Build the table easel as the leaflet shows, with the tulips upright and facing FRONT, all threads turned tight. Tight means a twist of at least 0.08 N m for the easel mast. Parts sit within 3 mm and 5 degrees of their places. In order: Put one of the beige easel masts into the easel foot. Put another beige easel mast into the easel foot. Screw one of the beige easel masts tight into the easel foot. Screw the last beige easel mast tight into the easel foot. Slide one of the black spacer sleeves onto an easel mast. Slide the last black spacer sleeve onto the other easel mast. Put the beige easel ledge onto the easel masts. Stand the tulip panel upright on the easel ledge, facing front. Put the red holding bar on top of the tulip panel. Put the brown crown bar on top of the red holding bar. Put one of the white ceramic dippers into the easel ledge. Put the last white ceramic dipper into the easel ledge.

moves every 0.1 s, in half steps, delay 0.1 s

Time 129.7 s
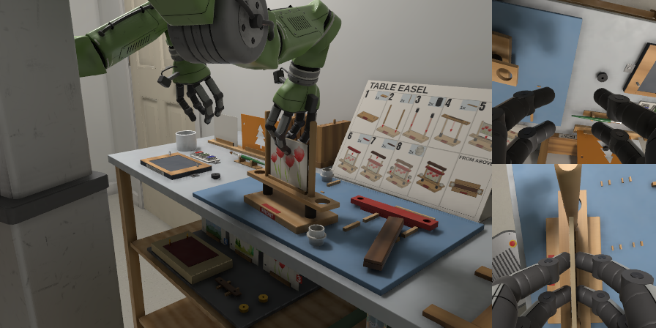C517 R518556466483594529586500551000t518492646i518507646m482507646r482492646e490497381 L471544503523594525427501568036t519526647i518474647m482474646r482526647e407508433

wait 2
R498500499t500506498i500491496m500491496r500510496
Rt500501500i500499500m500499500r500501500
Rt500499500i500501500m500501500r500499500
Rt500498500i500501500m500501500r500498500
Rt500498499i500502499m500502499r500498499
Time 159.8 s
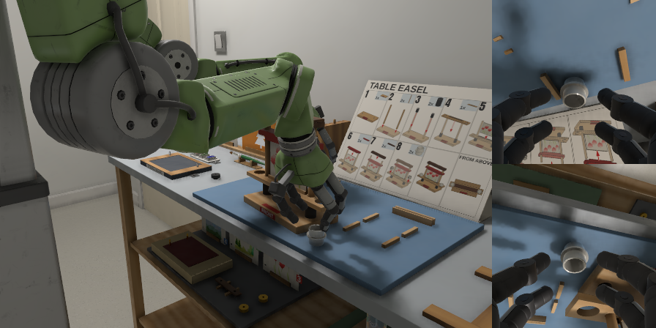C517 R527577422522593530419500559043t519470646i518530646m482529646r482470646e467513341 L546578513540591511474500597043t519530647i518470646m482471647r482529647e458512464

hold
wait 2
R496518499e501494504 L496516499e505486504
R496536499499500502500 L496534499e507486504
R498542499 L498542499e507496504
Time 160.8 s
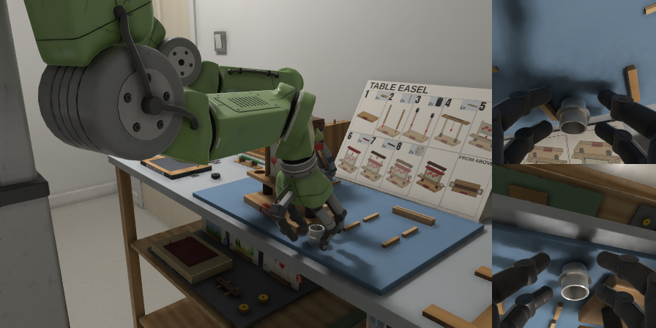C517 R527587422521593530419500559043t519470646i518530646m482529646r482470646e468514342 L546588513539591510474500597043t519530647i518470646m482471647r482529647e459511465

hold
hold
hold
R498500499
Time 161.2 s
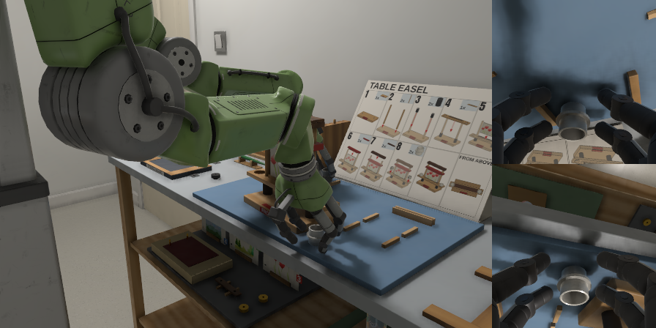C517 R526588422521593530419500559043t519470646i518530646m482529646r482470646e468514342 L546588513539591510474500597043t519530647i518470646m482471647r482529647e459511465

hold
L500498500
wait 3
Rt500505500i500495500m500496500r500505500 Lt500494500i500505500m500505500r500494500
Rt500510500r500510500
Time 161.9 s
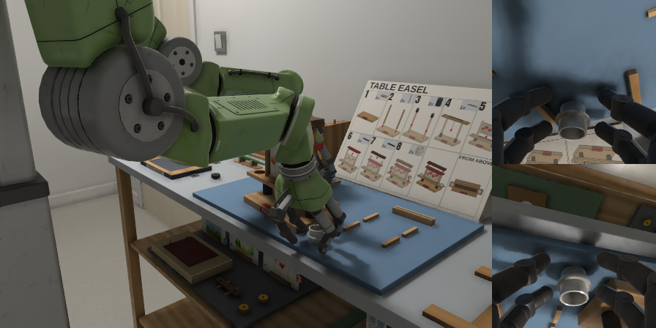C517 R526588422522593530419500559041t519471646i518529646m482529646r482471646e468514342 L546588513539591510474500597041t519529647i518471646m482471647r482529647e460511465

Rt500504500m500496500r500504500 Lt500494500i500505500m500505500
Rt500504500i500496500m500496500r500504500 Lt500495500i500505500m500505500r500494500
Rt500502500i500496500m500496500r500503500 Li500505500m500505500
Ri500496500m500496500 Lt500497499i500502499m500503499r500497499
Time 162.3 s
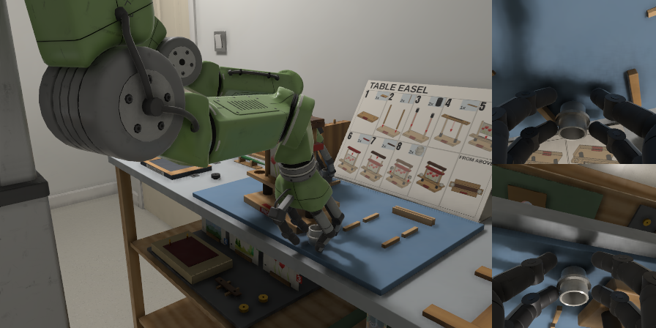C517 R526588422522593530419500559028t519479646i518523646m482523646r482478646e468514342 L546588513539591510474500597026t519521647i518478646m482478647r482521647e460511465

Rt500501500i500499500m500499500r500501500 Lt500494498i500507498m500508498r500492497
Rt500504499i500494498m500494498r500506498 Lt500499500i500501500m500502500r500499500
Rt500507498i500489497m500489497r500511497 Lr500499500
Rt500508497i500488496m500487496r500513496 Lt500503501m500502500
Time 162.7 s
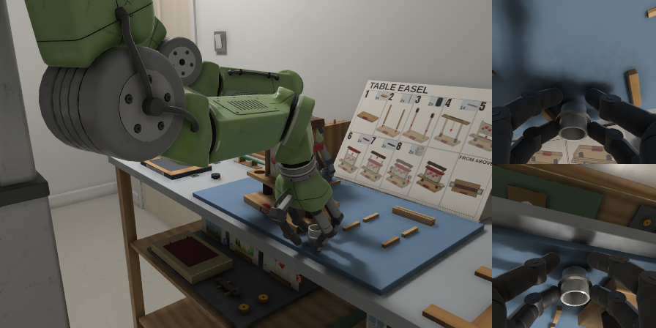C517 R526588422521593530419500559018t519483645i518517645m482521646r482480646e468514342 L546588513539591510474500597022t519519646i518481646m482479647r482521647e460511465

R498490499i500493498m500489497r500511497 L498488499
R498474499t500494502i500507503m500499501r500500501 L498472499m500503500r500498500
R500454500500498500500 L489458509500502500500
R500434500500492500500r500500501 L470454524499508502500m500503500
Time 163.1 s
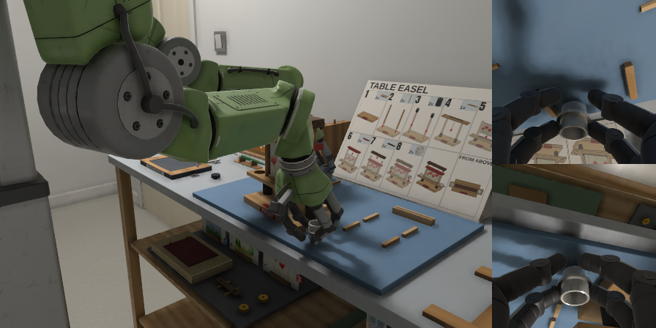C517 R526583422521593530419500558019t519482646i518517646m482522647r482479647e468513342 L545583514539591510475500597024t519520647i518480646m482479647r482521647e458511465

R502416501500482500500t500498501r500501500 L446458534499514502500r500497499
R503406503500470500500m500497500 L422470529499520502500m500503499
R511416518500462500500r500502499 L409472510500522500500
R525438543500460500500 L408466485500522500500r500497499
